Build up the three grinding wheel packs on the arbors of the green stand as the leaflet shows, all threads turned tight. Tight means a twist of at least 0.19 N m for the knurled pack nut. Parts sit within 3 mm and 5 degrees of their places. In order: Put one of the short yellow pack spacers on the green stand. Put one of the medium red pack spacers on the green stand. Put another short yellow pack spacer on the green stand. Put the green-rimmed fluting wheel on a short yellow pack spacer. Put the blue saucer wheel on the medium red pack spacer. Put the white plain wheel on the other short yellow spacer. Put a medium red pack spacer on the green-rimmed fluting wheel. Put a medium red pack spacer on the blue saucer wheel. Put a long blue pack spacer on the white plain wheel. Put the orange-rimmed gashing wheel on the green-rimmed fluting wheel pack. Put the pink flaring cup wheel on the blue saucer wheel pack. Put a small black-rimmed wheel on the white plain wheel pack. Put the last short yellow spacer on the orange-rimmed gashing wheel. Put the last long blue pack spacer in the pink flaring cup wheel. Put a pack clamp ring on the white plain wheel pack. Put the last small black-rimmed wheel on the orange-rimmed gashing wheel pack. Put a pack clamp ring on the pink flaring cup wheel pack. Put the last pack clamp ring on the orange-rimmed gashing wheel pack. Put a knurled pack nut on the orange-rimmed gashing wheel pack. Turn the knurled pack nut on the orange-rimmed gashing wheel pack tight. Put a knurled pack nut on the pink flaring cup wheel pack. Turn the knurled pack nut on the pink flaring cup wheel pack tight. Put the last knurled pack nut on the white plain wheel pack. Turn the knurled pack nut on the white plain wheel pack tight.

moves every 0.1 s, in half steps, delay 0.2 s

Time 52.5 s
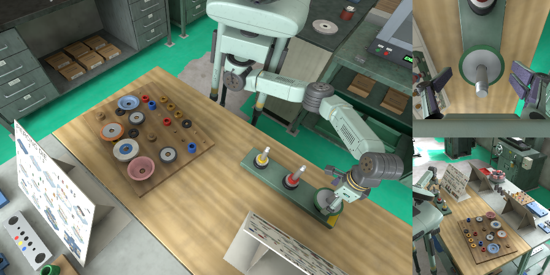C555 R617679318500600500564500577112e614646405

R487416509500498500500
R462436528500496500500
R436456545500494500504
R420478559500492500500
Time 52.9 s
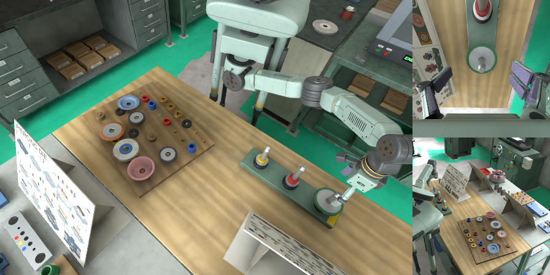C555 R615660320499600500563500578112e607636402

R412496564500490500500
R408502565500490502500
R408502565500490502500
R405502567502488504500
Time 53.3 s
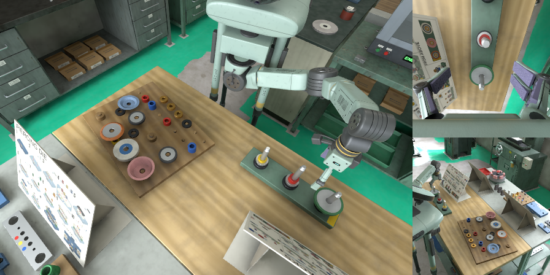C555 R597656332501600499558501581116e614633412

R405502567502488504500
R405502567502490504500
R407500567502490502500e505500509
R408500565502488502500e500498502
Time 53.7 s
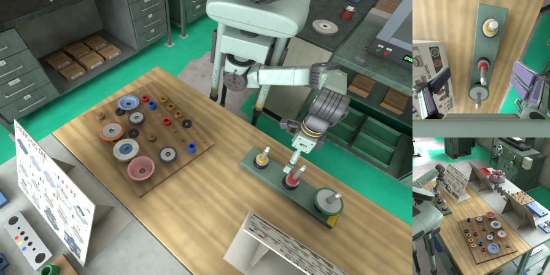C555 R577656347500600498551502586116e618632419

R408502564502488504500e497500494
R406504565500490504500e493496491
R406506565500490502500e488496482
R402508565502490502500e481498470
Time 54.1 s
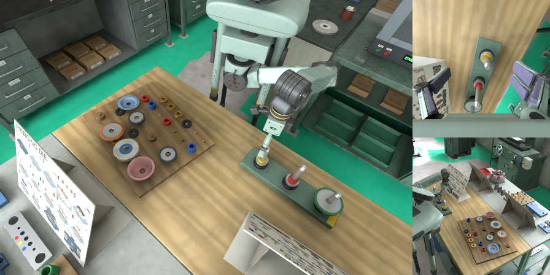C555 R558656361499600497544503590116e618631420

R404512559502490504500e476494467
R405516555502488504500e470492462
R403518555502488502500e463492453
R399520554500490502500e455484452
